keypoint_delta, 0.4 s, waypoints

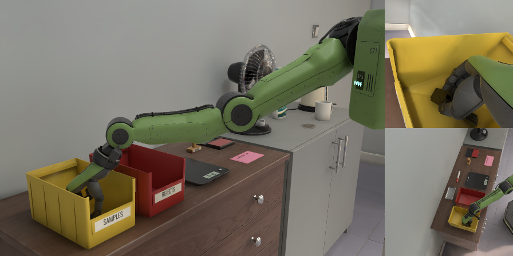R -245 455 864, 13 98 -13, -99 13 -2, 20, tips 17 29 124, 24 65 125, 7 64 125, -10 43 56. Camera 484, 0 25 97, 100 -1 0

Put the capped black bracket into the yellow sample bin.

R496483508530491482488503491t499489500i500510500m500512500r500499505
